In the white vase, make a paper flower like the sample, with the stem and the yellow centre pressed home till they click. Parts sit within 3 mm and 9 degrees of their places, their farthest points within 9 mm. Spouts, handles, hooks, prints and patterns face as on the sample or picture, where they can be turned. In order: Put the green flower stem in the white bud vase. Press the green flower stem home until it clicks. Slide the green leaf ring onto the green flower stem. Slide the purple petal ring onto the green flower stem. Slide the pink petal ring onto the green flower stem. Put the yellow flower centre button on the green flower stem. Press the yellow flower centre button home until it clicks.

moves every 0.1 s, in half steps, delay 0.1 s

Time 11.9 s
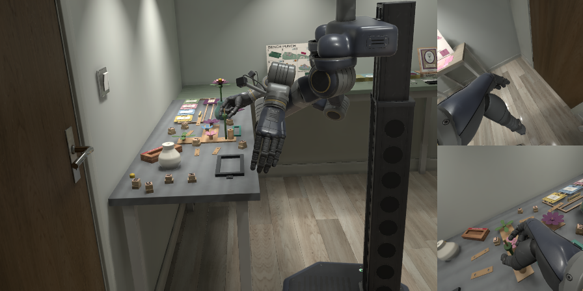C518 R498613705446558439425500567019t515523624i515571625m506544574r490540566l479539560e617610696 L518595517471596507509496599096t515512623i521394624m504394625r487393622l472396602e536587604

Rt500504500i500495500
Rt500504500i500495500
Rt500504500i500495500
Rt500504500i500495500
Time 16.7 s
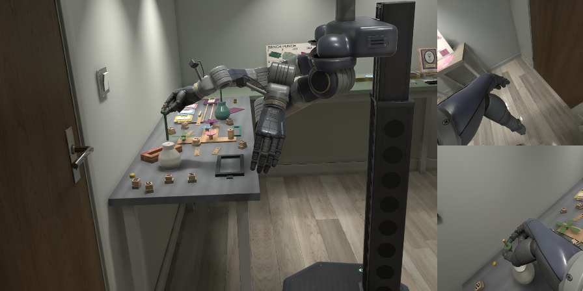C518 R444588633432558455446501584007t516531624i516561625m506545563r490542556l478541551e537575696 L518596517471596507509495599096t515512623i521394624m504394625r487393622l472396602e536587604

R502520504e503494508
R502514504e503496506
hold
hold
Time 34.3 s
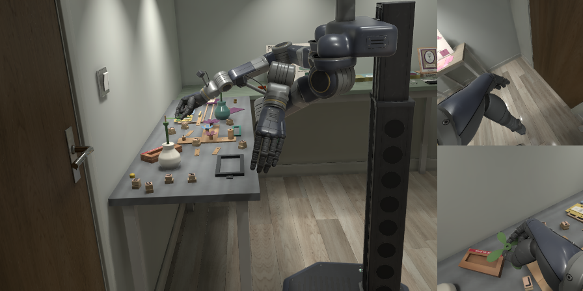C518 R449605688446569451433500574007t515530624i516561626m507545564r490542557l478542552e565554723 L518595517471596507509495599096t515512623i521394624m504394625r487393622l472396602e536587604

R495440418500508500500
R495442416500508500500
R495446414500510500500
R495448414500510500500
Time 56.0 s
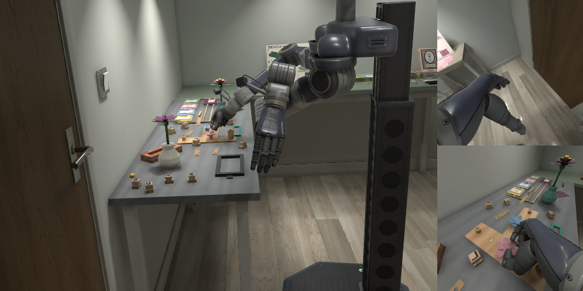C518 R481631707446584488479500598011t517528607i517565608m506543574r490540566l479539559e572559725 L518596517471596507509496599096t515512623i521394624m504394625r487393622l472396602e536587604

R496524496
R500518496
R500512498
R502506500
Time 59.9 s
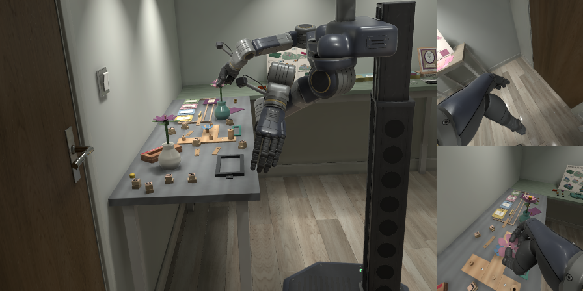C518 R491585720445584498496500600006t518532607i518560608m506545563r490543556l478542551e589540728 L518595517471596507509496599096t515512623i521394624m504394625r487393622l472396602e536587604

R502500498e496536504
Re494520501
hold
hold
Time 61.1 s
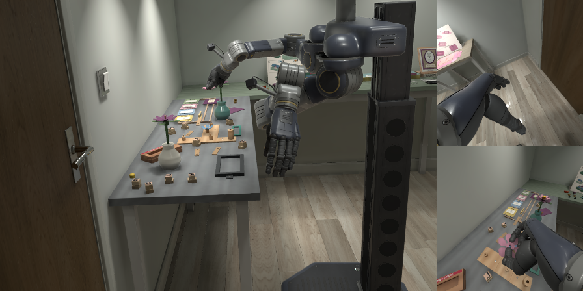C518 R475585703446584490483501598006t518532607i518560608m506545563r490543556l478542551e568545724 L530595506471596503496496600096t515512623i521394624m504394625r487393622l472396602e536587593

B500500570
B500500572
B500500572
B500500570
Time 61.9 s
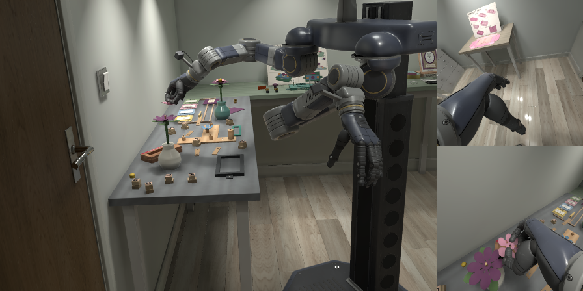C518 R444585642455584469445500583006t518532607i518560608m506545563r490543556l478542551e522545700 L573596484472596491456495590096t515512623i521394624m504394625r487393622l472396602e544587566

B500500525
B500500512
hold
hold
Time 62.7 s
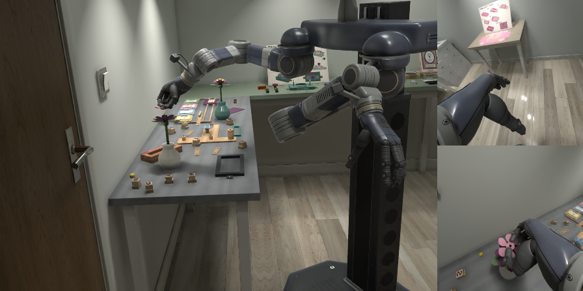C518 R442586632457584466439500580006t518532607i518560608m506545563r490543556l478542551e517546696 L581595482473596489450496587096t515512623i521394624m504394625r487393622l472396602e546587563

R504508502
R506508501
R506508501
R504508502
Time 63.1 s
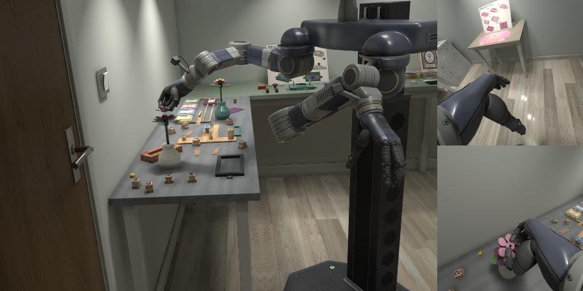C518 R443588632457584466439500580006t518532607i518560608m506545563r490543556l478542551e518547697 L581595482473596489450496587096t515512623i521394624m504394625r487393622l472396602e546587563

R504508500
R502508500
R502506500
R502506498
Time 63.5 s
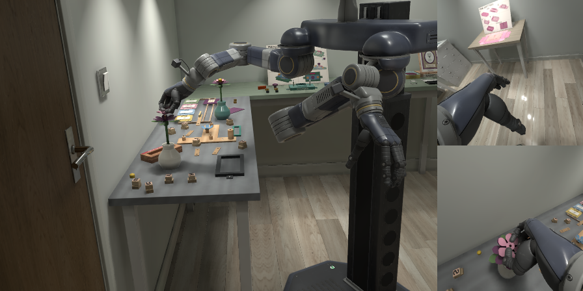C518 R443591633457584466439501579006t518532607i518560608m506545563r490543556l478542551e518548697 L581595482473596489450496587096t515512623i521394624m504394625r487393622l472396602e546587563

R504506498
R504508498
R502508500
R502508500
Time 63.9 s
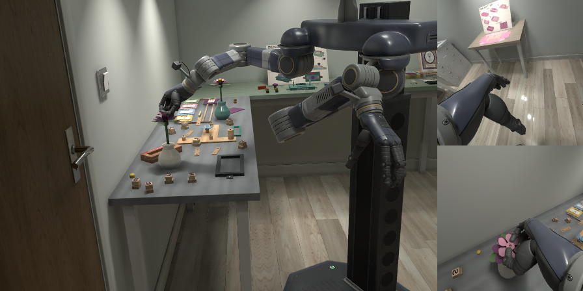C518 R443593632457584466439501580006t518532607i518560608m506545563r490543556l478542551e518549697 L581595482473596489450496587096t515512623i521394624m504394625r487393622l472396602e546587563

R502508500t499505497i501494497
R504506500t499504498i501495498
Rt499505497i501495497
Rt500506497i501494497
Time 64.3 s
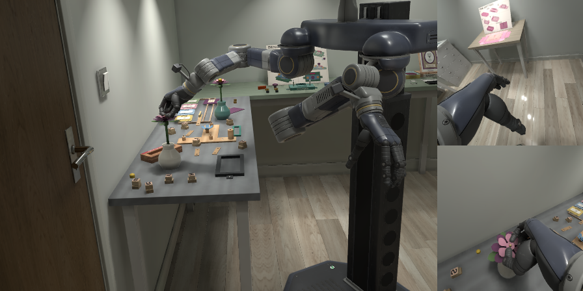C518 R443594633457584466439500579006t518532607i518560608m506545563r490543556l478542551e518550697 L581595482473596489450496587096t515512623i521394624m504394625r487393622l472396602e546587563

R502498498t500507496i501493496
hold
Rt500504498i501496498
Rt500501500i500499500
Rt500498500i500501500
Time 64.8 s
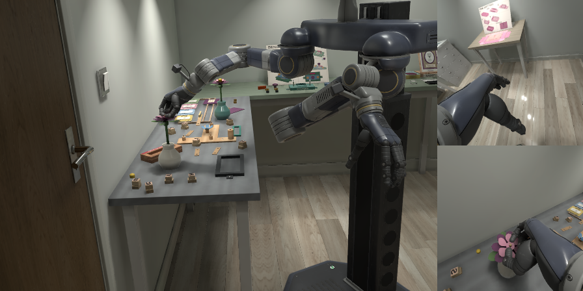C518 R443594632457584466439501579006t518532607i518560608m506545563r490543556l478542551e518550697 L581595482473596489450496587096t515512623i521394624m504394625r487393622l472396602e546587563

Rt500497500i500503500
Rt500495501i499505500
Rt500494501i499507500m500500502r500499502l500499501
Rm500499506r500499504l501498503
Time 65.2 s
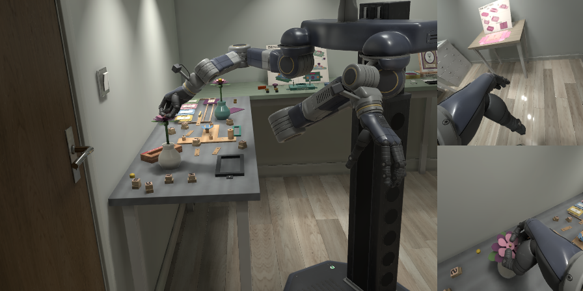C518 R443594632457584466439500580011t518528607i518564608m506545563r490543556l478542551e518550697 L581595482473596489450496587096t515512623i521394624m504394625r487393622l472396602e546587563

Rt499497500m500500506l501498506
Rt499499499m500500506r500499506l500500504
Rt499500499m500500505l500499503
R504490500m500499504r500499505l500500502
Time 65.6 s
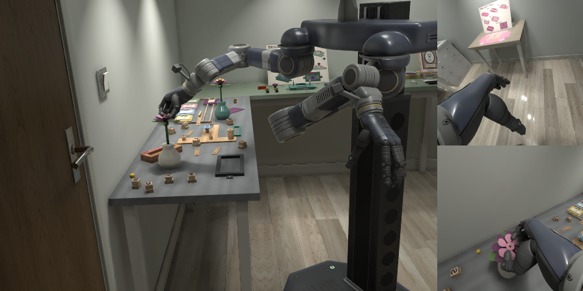C518 R443594632457584466439500580017t517524607i517568608m506544570r490541562l478540556e518550697 L581595482473596489450496587096t515512623i521394624m504394625r487393622l472396602e546587563

R504476500r500500502
R497464488t500501500m500500502r500500502l500500502
R487460465500502500500
R477472440500506500500
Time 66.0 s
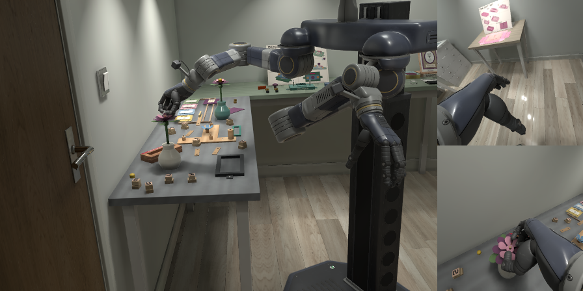C518 R442589631457584467440501580016t517525607i517568608m506543574r490541565l478540558e515546694 L581595482473596489450496587096t515512623i521394624m504394625r487393622l472396602e546587563

R471492416502510500500
R466512405502514498500l501499501
R465528403502518498500
R464542413502520500500
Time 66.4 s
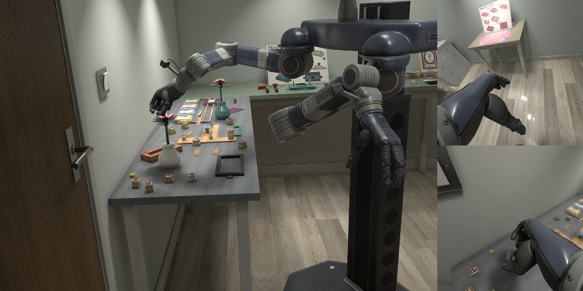C518 R434589612455585471447501585015t517525607i517568608m506544574r490540566l478539560e498546673 L581596482473596489450496587096t515512623i521394624m504394625r487393622l472396602e546587563

R461558425502520500500
R461572445502520498500e469546402
R459584469500520498500e481552421
R459592495500518500500e493556446
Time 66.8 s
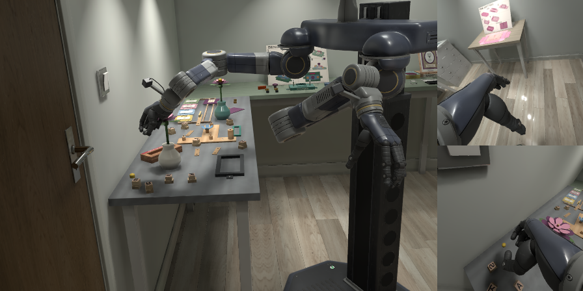C518 R425604598453586480461500592015t517525607i517568608m506544574r490540566l479539560e491555651 L581596482473596489450496587096t515512623i521394624m504394625r487393622l472396602e545587563

R464592521502516500500
R469586541500514500500
R475578554500508500500
R479564554500504500500
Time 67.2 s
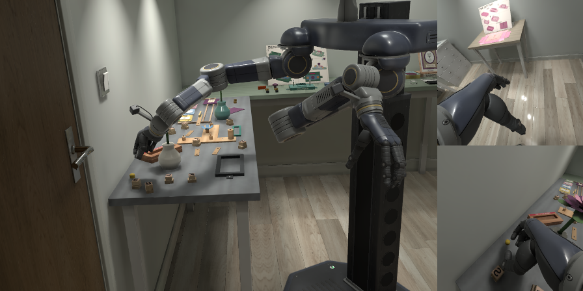C518 R417624603451586486472500596015t517525607i517568608m506544574r490540566l479539560e492565648 L581596482473596489450495587096t515512623i521394624m504394625r487393622l472396602e546587563

R484548548
R491530533
R499514514
hold
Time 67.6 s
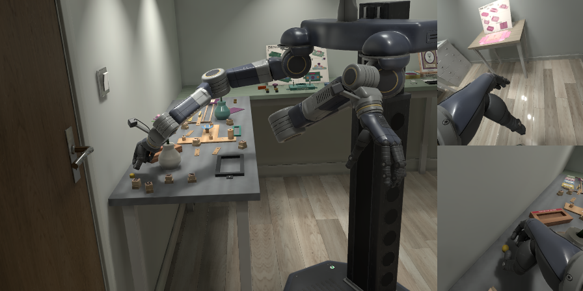C518 R413634612451586486473500596015t517525607i517568608m506544574r490540566l479539560e493569651 L581595482473596489450496587096t515512623i521394624m504394625r487393622l472396602e546587563

hold
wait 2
R502496500
R500496500
hold
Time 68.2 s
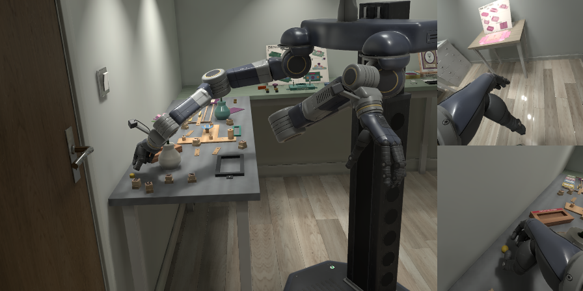C518 R413634612451586486473500596015t517525607i517568608m506544574r490540566l479539560e493568651 L581596482473596489450496587096t515512623i521394624m504394625r487393622l472396602e546587563

R502498500
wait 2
R492512499
R484526495
R490530495
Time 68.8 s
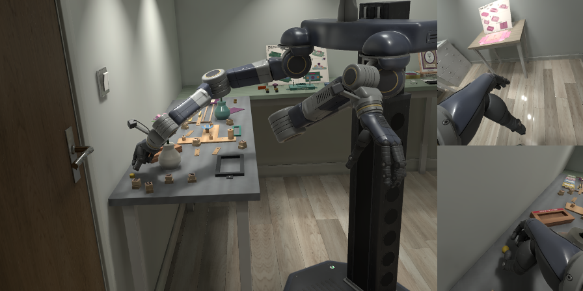C518 R412636612451586486473500596015t517525607i517568608m506544574r490540566l479539560e493570648 L581595482473596489450496587096t515512623i521394624m504394625r487393622l472396602e546587563

R496528496
R500522500
R502516500
R502508500
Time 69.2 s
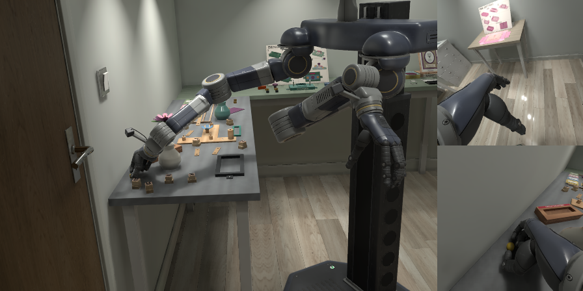C518 R410642612451586486473500596015t517525607i517568608m506544574r490540566l479539560e493573645 L581596482473596489450496587096t515512623i521394624m504394625r487393622l472396602e546587563

hold
hold
hold
Rt501505500i501495500
hold
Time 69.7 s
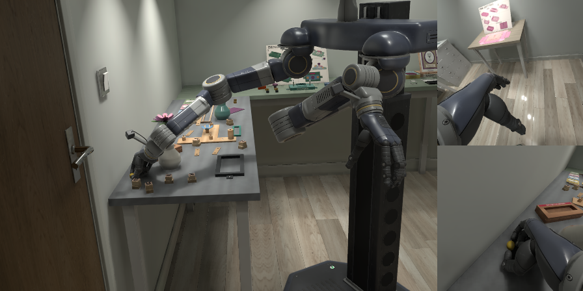C518 R410643612451586486473500596014t517526607i517567608m506544574r490540566l479539560e493573645 L581596482473596489450496587096t515512623i521394624m504394625r487393622l472396602e546587563

Ri501495500
Ri500495500
Rt500501500i500495500
Rt500498499i500499499
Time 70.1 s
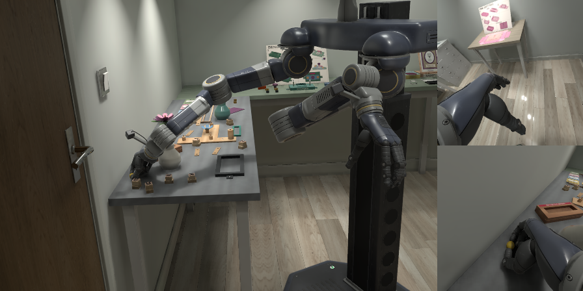C518 R410643612451586486473500596008t518530607i518561609m506544574r490540566l479539560e493573645 L581596482473596489450496587096t515512623i521394624m504394625r487393622l472396602e546587563

Rt500501498i501498498m500500498r500500499l500501499
Rt500503497i501497497m500500497r500500497l501500497
Rt500504498m500500497
Rt500504499i500496499m500500497r500500497l501500497
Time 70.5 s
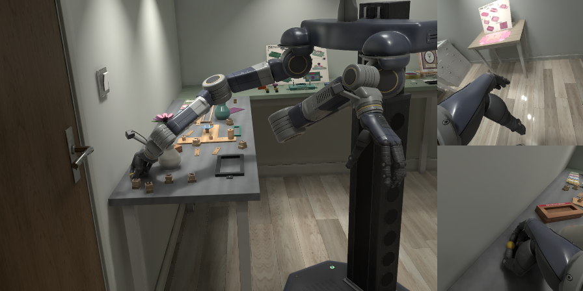C518 R410643612451586486473500596006t518531605i518561607m506544572r490540564l479539558e493573645 L581596482473596489450496587096t515512623i521394624m504394625r487393622l472396602e546587563

Ri500495499m500500497r500500497l501500497
Rm500500497
Ri501494498m500500497r500500497l500500498
R502490500m500500497l500500498
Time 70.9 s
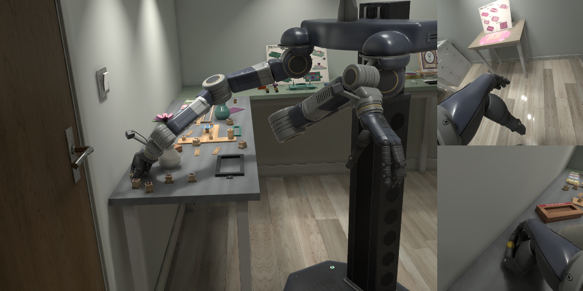C518 R410643612451586486473500596006t518532606i518561608m506544568r490540561l479539555e493573645 L581596482473596489450496587096t515512623i521394624m504394625r487393622l472396602e546587563

R502474500m500500497r500501497l500500498
R507458491
R518448476m500500497r500501498l500501499
R527438462
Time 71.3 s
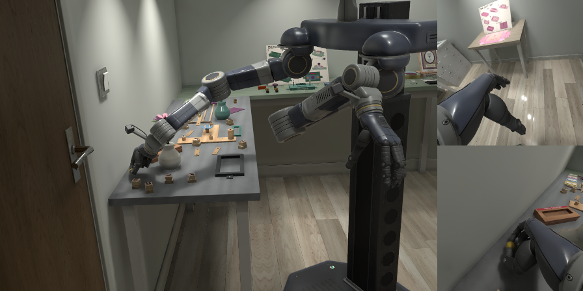C518 R412635609451586486473500596006t518532606i518561608m506544565r490541558l479539553e492569646 L581596482473596489450496587096t515512623i521394624m504394625r487393622l472396602e546587563

R530426457500498500500
R535416459500496500500m500501499r499501499l500501499
R535412467500494500500e495462506
R536410477500494500500e497464512
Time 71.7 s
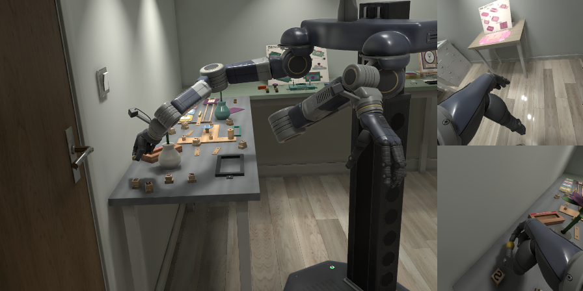C518 R419617600451586485470500595006t518532606i518561608m506545563r490542557l478541551e491560647 L581596482473596489450496587096t515512623i521394624m504394625r487393622l472396602e546587563

R537410489500494500500r500501499l500501499
R539410505500494500500
R540412521500494500500
R537418539500494500500
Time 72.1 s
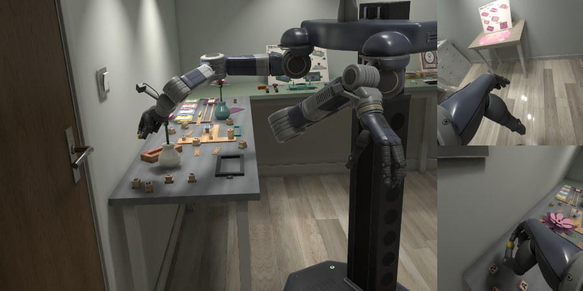C518 R427597601452586483466500594006t518532606i518561608m506545563r490543556l478542551e492550655 L581596482473596489450496587096t515512623i521394624m504394625r487393622l472396602e546587563

R537430555
R538446571500496498500
R537462581500496498500e538488587
R537480585500496500500
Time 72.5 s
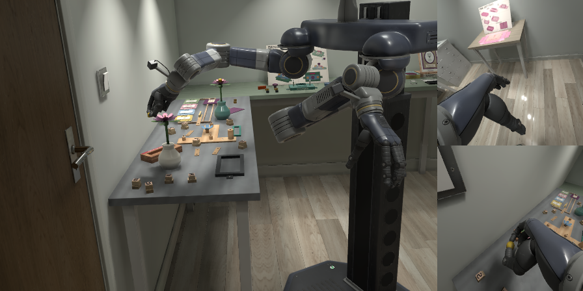C518 R435585616453586481463500593006t518532606i518561608m506545563r490543556l478542551e498544672 L581596482473596489450495587096t515512623i521394624m504394625r487393622l472396602e546587563

R535500579
R530512566
R524520550
R517518531
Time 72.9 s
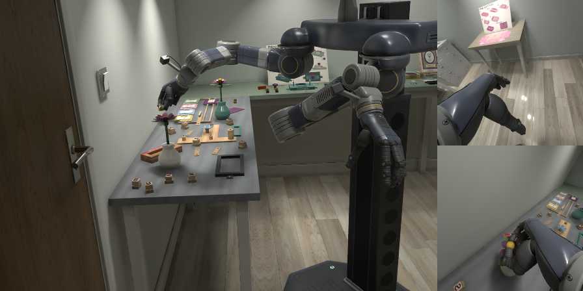C518 R441587631453586480461500592006t518532606i518561608m506545563r490543556l478542551e507545686 L581595482473596489450496587096t515512623i521394624m504394625r487393622l472396602e546587563

R509508513
hold
hold
hold
R504502498
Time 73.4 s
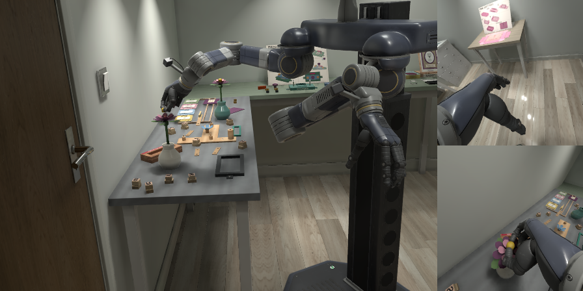C518 R442588633453586481462500592006t518532606i518561608m506545563r490543556l478542551e509545688 L581596482473596489450496587096t515512623i521394624m504394625r487393622l472396602e546587563

R504508498
R504510498
R504506498
R504506500
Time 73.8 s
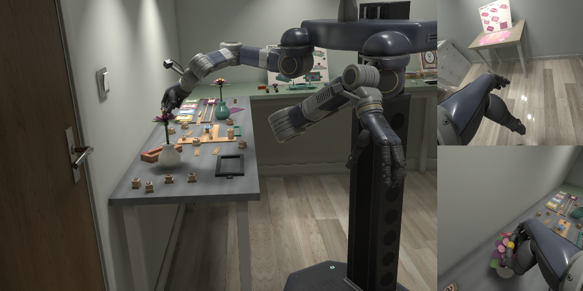C518 R443590632453586481462500592006t518532606i518561608m506545563r490543556l478542551e508546687 L581595482473596489450496587096t515512623i521394624m504394625r487393622l472396602e546587563

R504508500
R502508500
R502508500
R502506500
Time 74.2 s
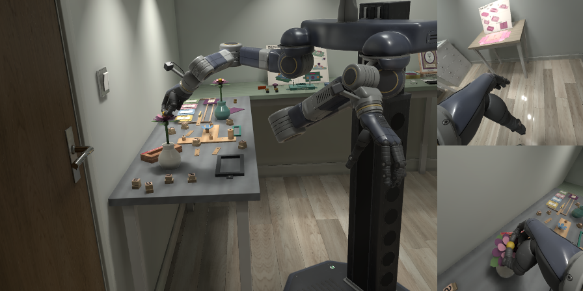C518 R443592633453586481462500592006t518532606i518561608m506545563r490543556l478542551e508547688 L581595482473596489450496587096t515512623i521394624m504394625r487393622l472396602e546587563

hold
hold
R504500498
Rt500502499i501495497
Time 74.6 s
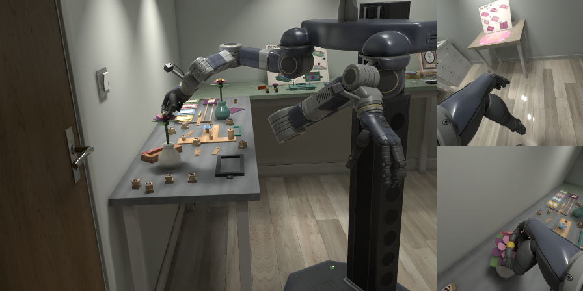C518 R443593633453586481462500592006t518532606i518561608m506545563r490543556l478542551e508547687 L581596482473596489450496587096t515512623i521394624m504394625r487393622l472396602e546587563

Rt500501500i500498499
Rt500499500i500501500
Rt500498500i500502500
Rt500496500i500503500
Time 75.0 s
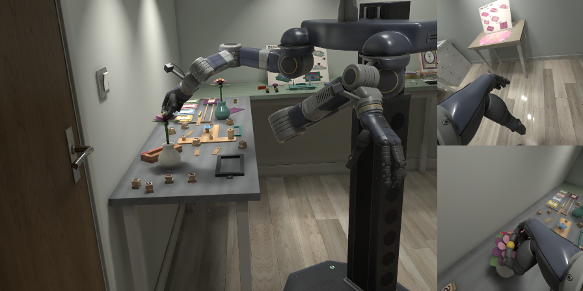C518 R443593632453586481462500592008t518531607i518562608m506545563r490543556l478542551e508547687 L581596482473596489450496587096t515512623i521394624m504394625r487393622l472396602e546587563

R502498500t500496501i500503500
Rt500497500
Rt499500500i499502500m500499504r500498502l500499501
Rm500499506r500498506l501498505
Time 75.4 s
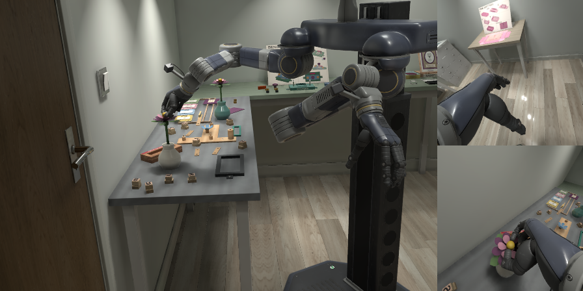C518 R443593632453586481462500592013t518527607i518565608m506545563r490543556l478542551e508548687 L581596482473596489450496587096t515512623i521394624m504394625r487393622l472396602e546587563

R504486498m500500506r500500505l500499504
R504474498m500500506r500499503l500500504
R504480498m500500505r500500502l500499504
Rm500500504r500500502l501499504
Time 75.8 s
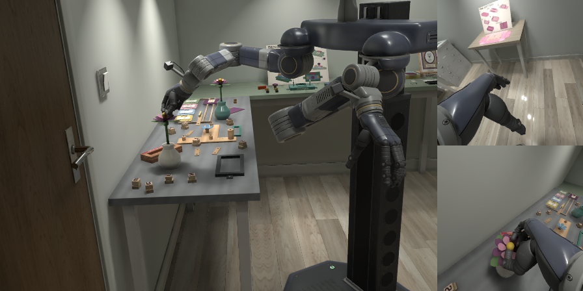C518 R443590632453586481462500592012t517528607i517566608m506544571r490541561l478540555e508546687 L581595482473596489450496587096t515512623i521394624m504394625r487393622l472396602e546587563

R502496498r500500502l501499503
Rr500500502
R502498500t500503500i500496500m500500501r500499503
Rt501505500i501494500
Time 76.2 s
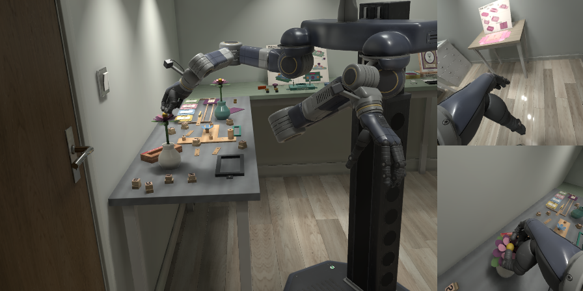C518 R443589632453586481462500592012t517528607i517566608m507544574r490540564l479539559e508546687 L581596482473596489450496587096t515512623i521394624m504394625r487393622l472396602e546587563

hold
Rt500503500i501494500
Ri501494500
Rt500501500i501494500
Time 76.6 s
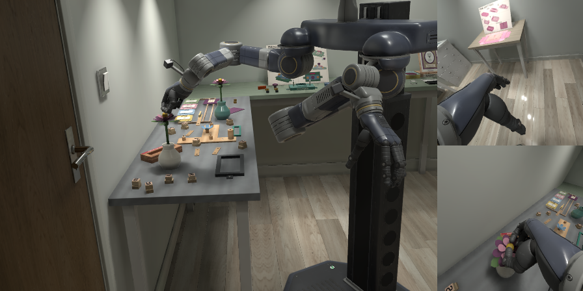C518 R443590632453586481462500592003t518533607i519558609m507544574r490540566l479539559e508546687 L581595482473596489450496587096t515512623i521394624m504394625r487393622l472396602e546587563

Rt500502499i501494499
Rt500503499i500495499
Rt500504500
Rt500504500i500498500
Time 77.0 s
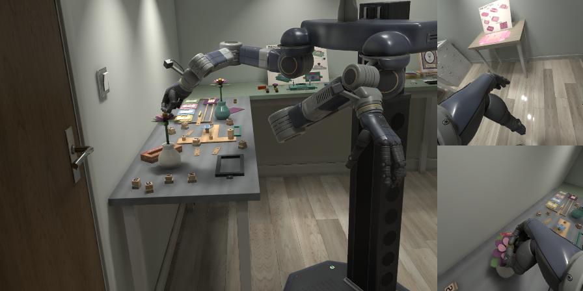C518 R443590632453586481462500592000t518536606i519552608m507544574r490540566l479539559e508546687 L581595482473596489450496587096t515512623i521394624m504394625r487393622l472396602e546587563

hold
R502500500t500504500
R502502500t500504500
R502504500t500505500
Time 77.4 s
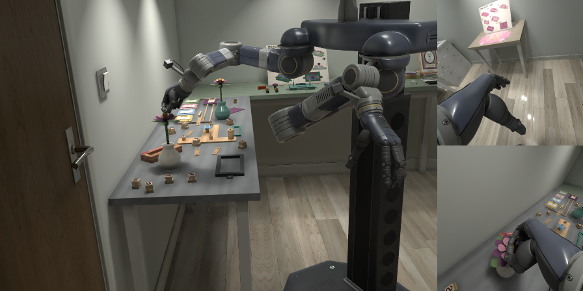C518 R443590632453586481462500592000t518540607i519552608m507544574r490540566l479539559e508546687 L581595482473596489450496587096t515512623i521394624m504394625r487393622l472396602e546587563

R502506500t500501499i500497499
R502510500t500506496i501493495m500500498r500501498l500501498
R502512500t501511492i503488491m500500497r500500497l501500497
R502516500t502515491i503485490m500500497l501500497
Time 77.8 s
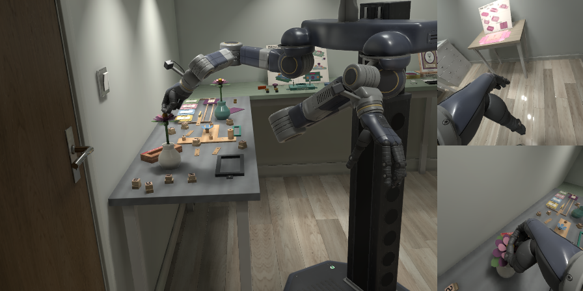C518 R443590632453586481462500592000t518540605i519551607m507544572r490540564l479539558e508546687 L581596482473596489450495587096t515512623i521394624m504394625r487393622l472396602e546587563

R502518500i503486492m500500497r500500497l501501498
Rm500500497r500500497l500500498
Rm500500497l500500498
R500518500m500500497r500500497l500500498
Rm500500497l500501498
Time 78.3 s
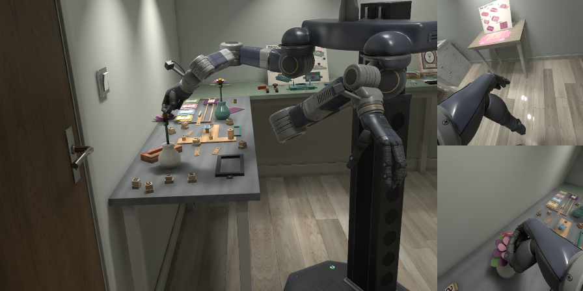C518 R443591632452586481462500592000t519540605i520550606m507544567r490540560l479540554e508546687 L581596482472596489450495587096t515512623i521394624m504394625r487393622l472396602e546587563

R502516500i503487492l500500498
R502504500t501511494i502490494m499500500r499500500l501500500
R500488500t500504498i501499499m500499505r500500503l501498502e498500496
R500486500t499498501i499505501m500500505r500499504l500499506
R504490500t499497501i499506501m500500503r500499504
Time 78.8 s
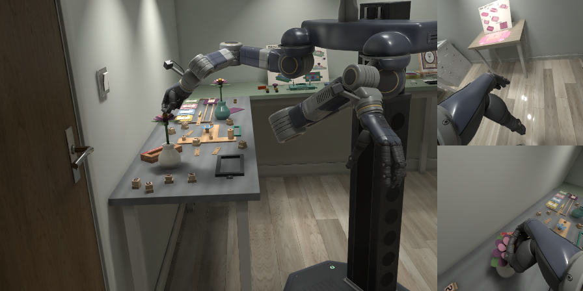C518 R442589632454586481462500592000t518540606i520551607m506543569r490540561l479539554e508546687 L581596482473596489450496587096t515512623i521394624m504394625r487393622l472396602e546587563

Rm500500504r500500502
Rr500500502
R502496500t500497500i499503500m500500502l500500501
R502484500t500489500i499511500m500500501r500500502
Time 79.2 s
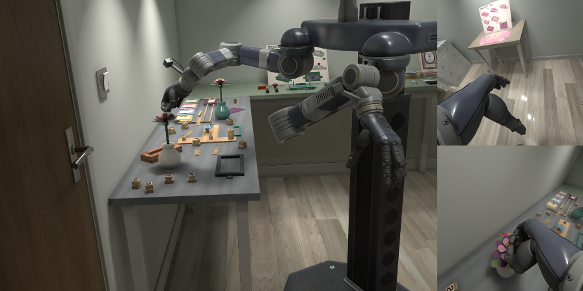C518 R443589632453586481462500592000t517538607i519557608m507543574r490539564l479539559e508546687 L581595482473596489450496587096t515512623i521394624m504394625r487393622l472396602e546587563

R506470499500500502500t499482501i498519500r500501501
R519456506499500506500t498481504i497520503r500501501
R533450511495500510500t498487502
R552454520491500517500t499492502
